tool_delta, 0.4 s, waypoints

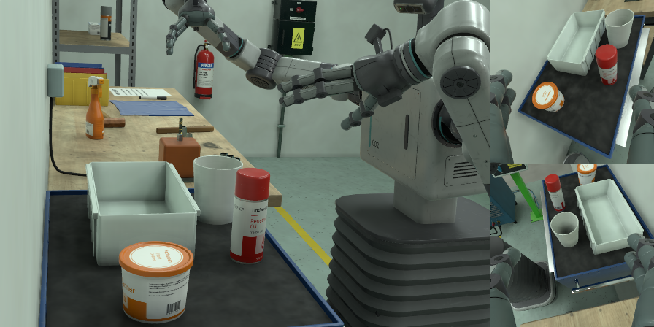R -104 147 1540, 13 62 -77, -99 7 -11, 121, tips 0 -69 146, 12 69 147, -12 69 147. L 128 169 933, -67 55 50, 73 37 57, 126, tips 0 75 145, 12 -74 147, -12 -74 147. Camera 1467, 2 27 96, 100 -8 0

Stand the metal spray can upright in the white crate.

R530467580490495506493t500503500i500496500m500496500 L500499500500500500500
